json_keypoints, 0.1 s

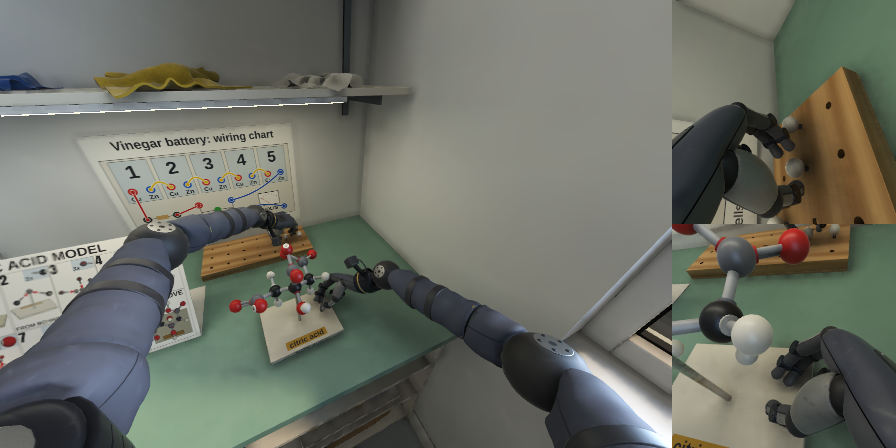R 510 231 36, -57 45 -68, 72 68 -15, 22, tips 15 28 124, 24 65 125, 6 65 125, -10 41 66, -22 39 60. L 737 496 59, 30 34 -89, -86 49 -11, 32, tips 15 -23 124, 24 -70 125, 6 -71 125, -10 -40 66, -21 -39 59. Base. Head 22 33. Camera 129 31 591, 78 31 -54, 37 -93 0
{"right": {"points": [579.2, 176.6, 117.6, 495.4, 216.9, 38.9, 525.4, 245.2, 32.5], "thumb": [15.1, 28.4, 124.2], "index": [24.0, 64.9, 125.4], "middle": [6.2, 65.3, 124.6], "ring": [-9.7, 40.6, 65.9], "little": [-21.5, 39.1, 59.9]}, "left": {"points": [700.6, 455.5, 165.5, 714.6, 509.0, 55.8, 759.7, 483.3, 61.5], "thumb": [15.2, -23.3, 124.1], "index": [23.9, -70.2, 125.0], "middle": [6.1, -70.8, 125.0], "ring": [-9.8, -39.9, 65.7], "little": [-21.1, -38.8, 59.3]}, "base": [0.0, 0.0, 0.000], "head": [0.382, 0.580]}

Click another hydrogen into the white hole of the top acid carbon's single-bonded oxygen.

{"right": {"points": [577.6, 177.4, 98.5, 488.9, 211.6, 20.9, 525.2, 246.4, 11.6], "thumb": [15.1, 27.9, 124.5], "index": [24.1, 65.0, 125.5], "middle": [2.7, 83.8, 130.7], "little": [-21.3, 39.1, 60.0]}, "left": {"points": [704.8, 457.5, 154.8, 718.6, 510.8, 45.1, 763.8, 485.1, 50.7], "thumb": [14.5, -23.8, 124.2], "ring": [-9.8, -39.8, 65.7], "little": [-20.8, -38.8, 59.3]}, "base": [0.1, 0.0, 0.000], "head": [0.380, 0.580]}
